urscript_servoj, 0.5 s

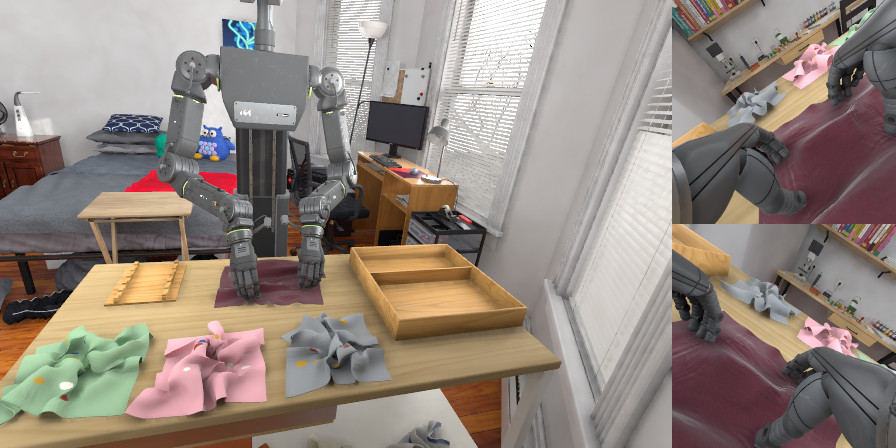R joints 16 14 -43 82 1 -51 50, 505 -48 13, 1 19 -98, 100 0 1, 71, tips 12 -2 105, 17 81 105, 4 83 105, -11 81 102, -24 81 89. L joints 9 14 -34 88 1 -51 41, 489 75 14, 2 -18 -98, -100 0 -2, 45, tips 13 -11 104, 18 -67 105, 3 -68 105, -11 -68 102, -24 -70 92. Torso joints 857. Base. Camera 1273 -71 499, -89 26 -37, 25 96 8
servoj([0.2785, 0.2432, -0.7430, 1.4380, 0.0220, -0.8849, 0.8659]) # right
rq_move(29) # right
set_thumb([0.012, -0.002, 0.105]) # right
set_index([0.017, 0.081, 0.105]) # right
set_middle([0.004, 0.083, 0.105]) # right
set_ring([-0.011, 0.081, 0.102]) # right
set_little([-0.024, 0.081, 0.089]) # right
servoj([0.1533, 0.2444, -0.5966, 1.5362, 0.0188, -0.8884, 0.7242]) # left
rq_move(114) # left
set_thumb([0.013, -0.011, 0.104]) # left
set_index([0.018, -0.067, 0.105]) # left
set_middle([0.003, -0.068, 0.105]) # left
set_ring([-0.011, -0.068, 0.102]) # left
set_little([-0.024, -0.070, 0.092]) # left
set_torso([0.857])
set_base([0.000, 0.000, 0.0000])

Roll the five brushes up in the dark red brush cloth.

servoj([0.3020, 0.2329, -0.7422, 1.3978, 0.0430, -0.8747, 0.8534]) # right
rq_move(88) # right
set_thumb([0.013, 0.011, 0.106]) # right
set_index([0.017, 0.073, 0.106]) # right
set_middle([0.004, 0.080, 0.105]) # right
set_ring([-0.010, 0.076, 0.102]) # right
set_little([-0.024, 0.078, 0.091]) # right
servoj([0.1595, 0.2424, -0.5978, 1.5210, 0.0285, -0.8869, 0.7204]) # left
rq_move(106) # left
set_thumb([0.013, -0.010, 0.104]) # left
set_middle([0.003, -0.073, 0.107]) # left
set_little([-0.023, -0.069, 0.092]) # left
set_base([0.000, 0.000, 0.0001])
